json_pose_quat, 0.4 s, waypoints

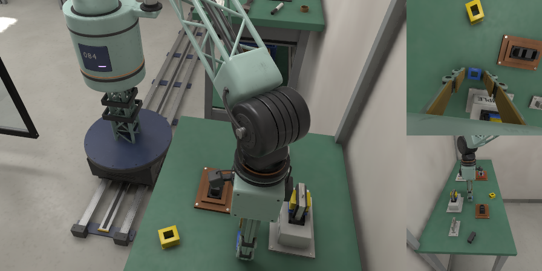R 835 682 31, 0 0 -100, -100 -2 0, 61. Camera 1191 649 676, -70 -13 -70, -19 98 1
{"arm": {"position": [0.835, 0.682, 0.031], "rotation": [0.000, -0.713, 0.701, 0.001], "gripper": 0.061}}

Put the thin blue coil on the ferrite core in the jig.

{"arm": {"position": [0.835, 0.682, 0.028], "rotation": [0.001, -0.714, 0.701, 0.001], "gripper": 0.037}}
